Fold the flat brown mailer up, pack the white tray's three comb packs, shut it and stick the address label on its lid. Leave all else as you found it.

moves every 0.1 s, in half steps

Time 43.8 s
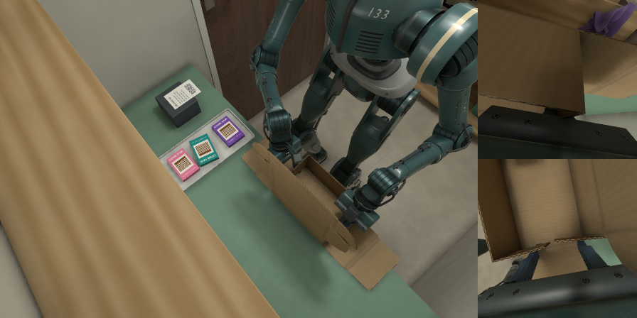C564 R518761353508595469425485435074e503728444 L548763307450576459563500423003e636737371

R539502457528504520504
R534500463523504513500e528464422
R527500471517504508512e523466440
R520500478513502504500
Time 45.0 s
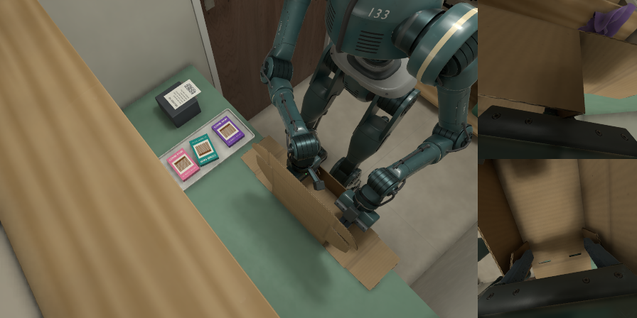C564 R525761345499599489425491435094e512718423 L549763307450576459564500423003e636737371

R455500549486496498490
R450500557480484501460
R457496553476470505460
R464494551474460511460e445518593
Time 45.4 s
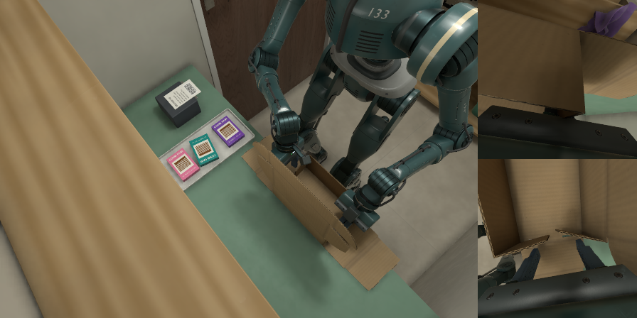C564 R516760357500596472436479426066e502726440 L549763307450576459563500422002e636737371

R470494551477456517460e446508592
R481498553481454523460e454502583
R491502557484452532460e461498578
R501506558488452540460e466492572
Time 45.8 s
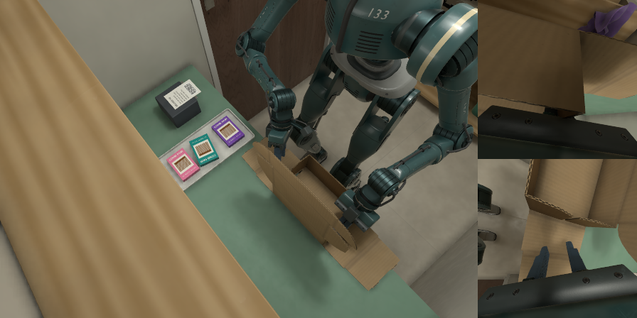C564 R512760369493590458471458414030e491726459 L549763307450576459563500422002e636737370

R507508558491452546466
R510508558492452547500
R512508558491450549500
R512508558491450549500
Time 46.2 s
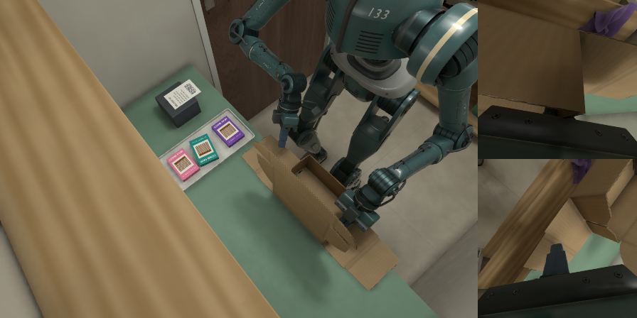C564 R515761382480582446521449416000e486724473 L549763307450576459563500422002e637737371

R512510558492450550500e480478560
R512516552492450550500e483478555
R509528543495452550500e489482547
R501554528501454550500e496490529
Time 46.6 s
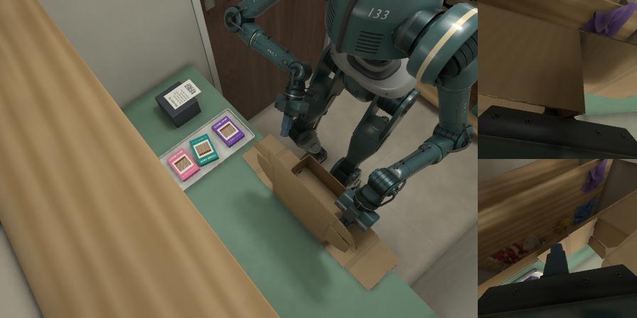C564 R517766393474570434566462435000e483719485 L549763307450576459563500422002e636737370

R495568512505462545500e499498507
R494546503505478527500
R497516500
R499502499500500500500
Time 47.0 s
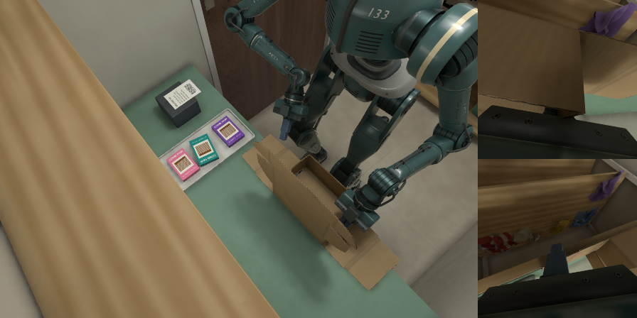C564 R516774394472567431580476445000e483719486 L549763307450576459563500422002e637737371

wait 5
R500500497
hold
hold
R496500496
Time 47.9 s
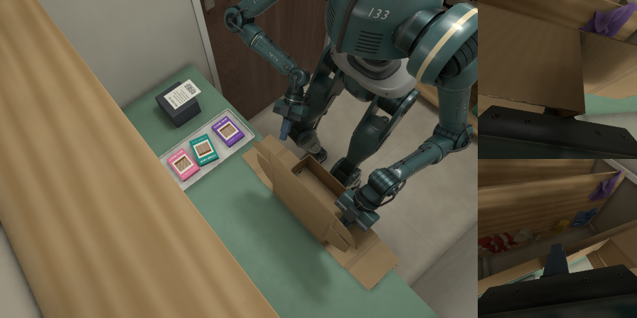C564 R516774394472567431579476444000e483719486 L549763307450576459563500422002e636737371

R478500480499502501500
R459496465499504501500
R462478470499502501500
R477458484
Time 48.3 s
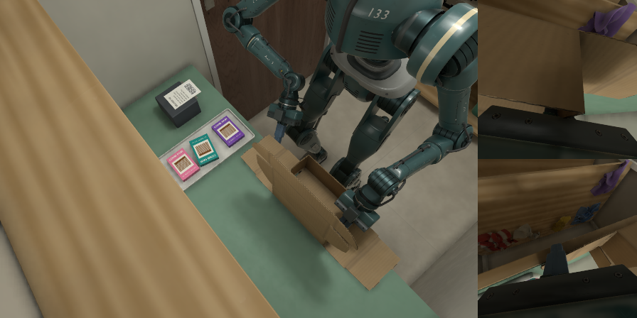C564 R510772389471566431579476443000e481718484 L549763306451577458564500423003e636737371

R493440490497498500500e477474498
R502430489496496496500e477472495
R512426481494492495500e478476488
R520430472494492495500e483484477
